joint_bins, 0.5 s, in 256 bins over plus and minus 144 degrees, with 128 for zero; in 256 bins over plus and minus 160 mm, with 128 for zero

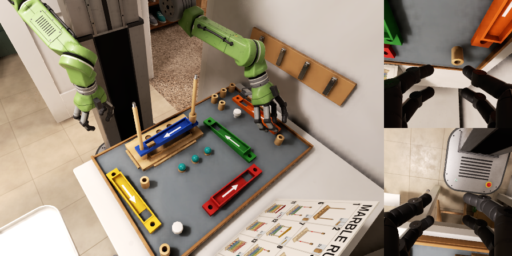R joints -9 -68 40 99 27 -92 -63, 134 -189 817, -9 -2 -100, -16 99 0, 44, tips 18 -30 147, 18 30 147, -18 30 147, -18 -30 147. L joints 9 -18 22 84 15 -56 -76, 533 270 861, 63 10 -77, -16 99 0, 40, tips 18 28 147, 18 -28 147, -18 -28 146, -18 28 146. Torso joints 842. Base. Camera 751 -304 1446, -48 44 -76, 62 78 6

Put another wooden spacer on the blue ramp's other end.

128 128 128 128 128 128 128 89 128 128 128 128 128 128 128 128 128 128 128 128 130 134 126 122 128 132 125 81 128 128 128 128 128 128 128 128 128 128 128 128 128 128 128 128
